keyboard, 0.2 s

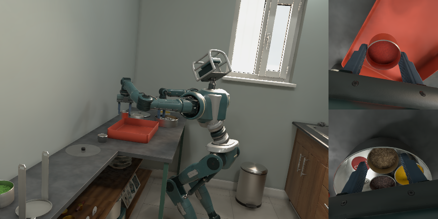R 23 489 2136, 1 100 0, 53 -1 85, 64. L -237 398 1748, 0 100 -1, 98 0 22, 59. Base. Camera 545, 2 20 98, 100 -10 0

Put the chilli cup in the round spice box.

R> d2 r24 w3 i1 j1 L> d26 f2 w34 e8 x8
